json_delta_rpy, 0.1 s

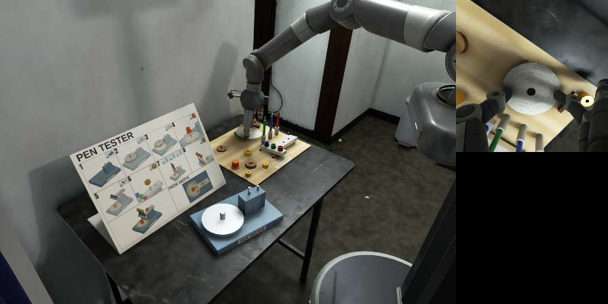R 673 -318 37, 4 9 -100, 8 -99 -9, 74, tips 0 -48 176, 30 116 165, 0 50 178, -30 116 165. Base. Camera 368 853 745, 27 -78 -57, -95 -32 -1

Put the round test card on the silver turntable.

{"arm": {"position": {"x": 0.0, "y": 0.0, "z": 0.6}, "grip": 0.39}}
